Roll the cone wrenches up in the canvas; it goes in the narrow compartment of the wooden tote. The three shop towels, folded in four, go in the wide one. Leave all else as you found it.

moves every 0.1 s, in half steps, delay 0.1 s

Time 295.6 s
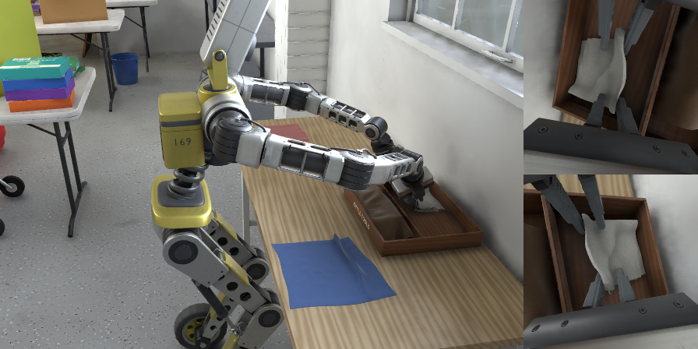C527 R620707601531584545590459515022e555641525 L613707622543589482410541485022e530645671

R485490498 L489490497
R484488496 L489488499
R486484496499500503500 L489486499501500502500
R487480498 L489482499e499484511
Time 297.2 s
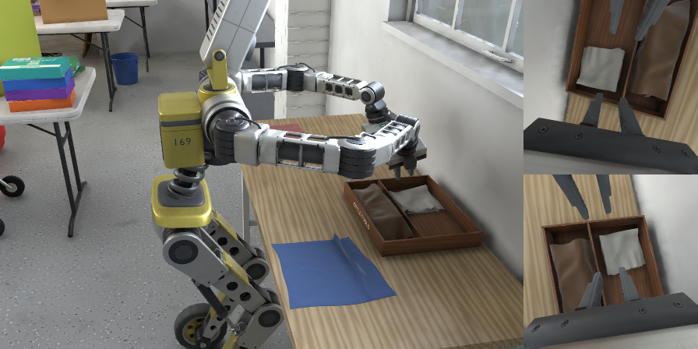C527 R606679595518589542595474516031e553626513 L601679623529593480405526484031e529631680

hold
R502500499
hold
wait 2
R479500494495512506500 L496500508503512503500
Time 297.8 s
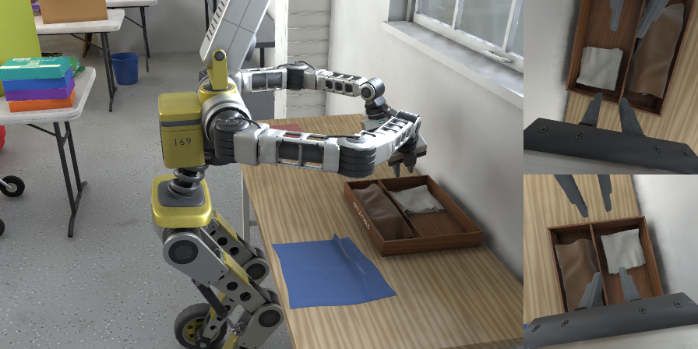C527 R606679594517589542595474516031e553626513 L601679623529594480405526484031e529631680

R459500490490524509500 L491500518509522508500
R452500486486530510500 L489498520509526508500
R452500488486530510500 L489500520509528508500
R452500488488532510500 L490502522507528508500
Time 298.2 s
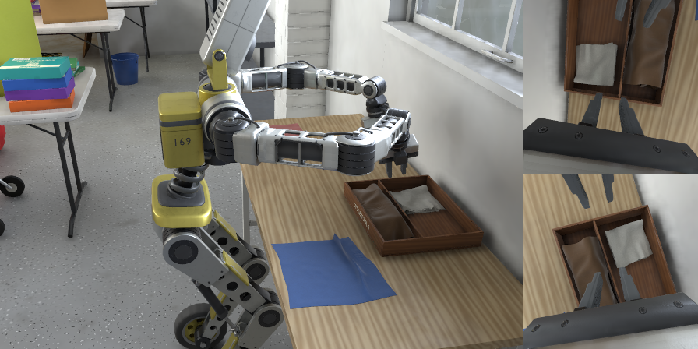C527 R597679592518593533598481501031e552622511 L599679626522596481402522500031e529630680

R450500488488532508500e497474499 L489500520507528508500e504490499
R448502489488532510500 L491500518508528506500
R448502493488532510500 L492500515508528506500
R447502498491532511500 L493502511508528506500
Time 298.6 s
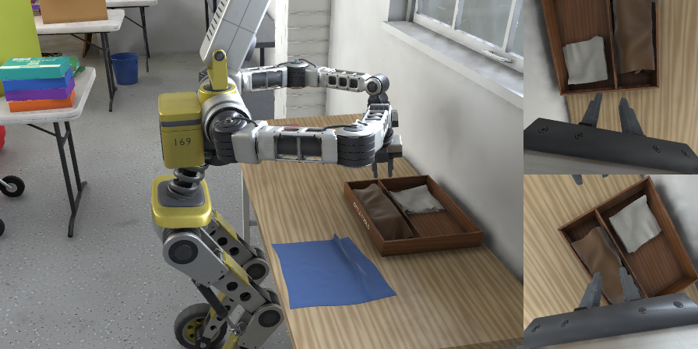C527 R587679590518596520597486479031e552618512 L597679631513598483404516522031e529629679

R446502502493532513500 L495502506509530503500
R444504507493532513500 L497504503511530503500
R442506509494532514500 L498506501511530503500
R440506510494532514500 L497506499511530503500
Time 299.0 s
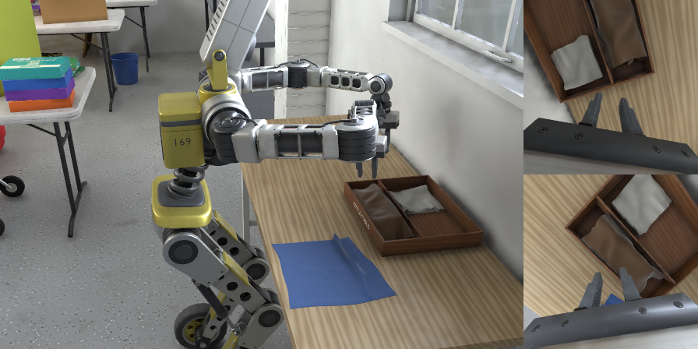C527 R575679591514598511590492457031e553616515 L596679632506599488411511543031e531628675

R441504512494532514500 L497504497511532503500
R441504512493534513500 L497504499511532503500
R441504514493534513500e506490527 L497506497511532503500
R442506516495534510500e506490532 L496506495509532501500
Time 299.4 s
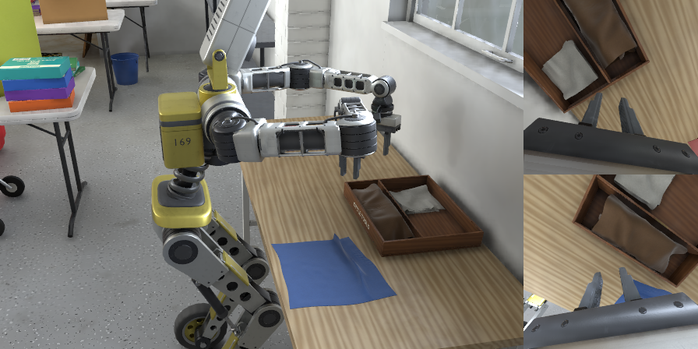C527 R562680593506600504577498437031e554615520 L595681631502600495423505564031e532628671

R445508519494534508500e506494534 L495506491507532502500
R446508523495534506500e507498536 L494508487505534503500
R448508529497536505500e507500537 L492508481503534501500
R449510532499536503500e507498542 L489510478502534499500
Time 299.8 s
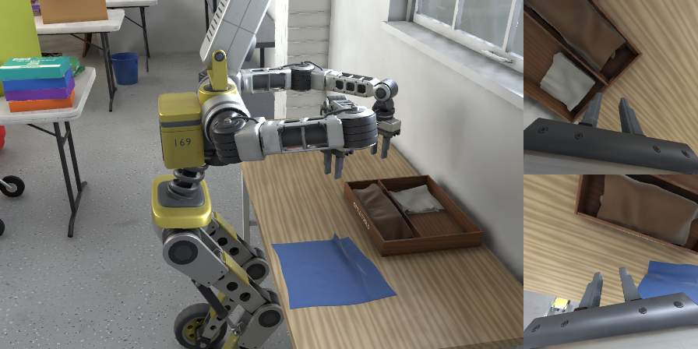C527 R550682598501600500559499419031e555614528 L594682629500600500441500581031e533628668

R450512534501536502500e505498542 L487512477500536500500
R450512534500536500500 L486512475500536500500
R450512534500536500500 L488512474500536500500
R450510534500536500500 L488512474500536500500
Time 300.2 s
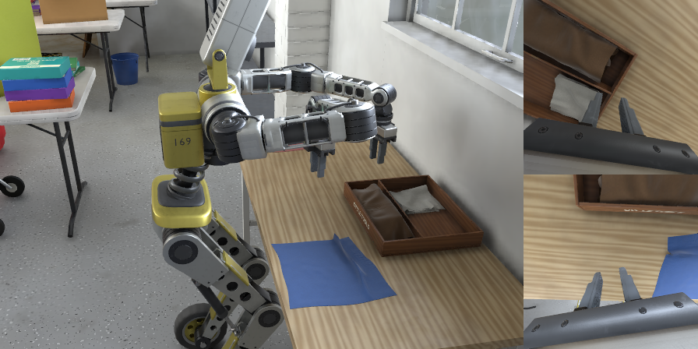C527 R540684605500600500536499407031e556614538 L591684624500600500465500594031e534629667

R454510533500534500500 L489510476500534500500e502500493
R471506521500522500500 L493506485500520500500e501498496
Le501496497
hold
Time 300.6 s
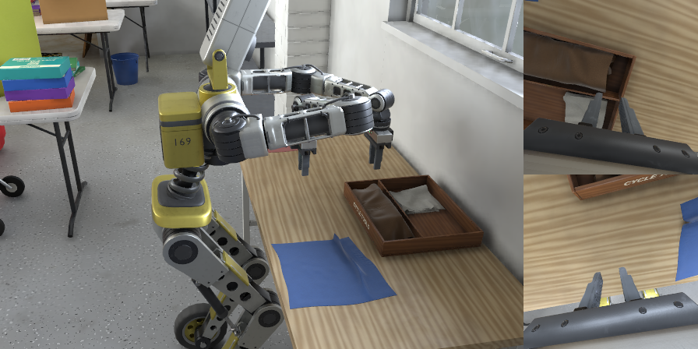C527 R532686610500600499517499401031e556614545 L589686620500600500483500599031e534629666

L500500500500500500500
R500500500
hold
B499500502
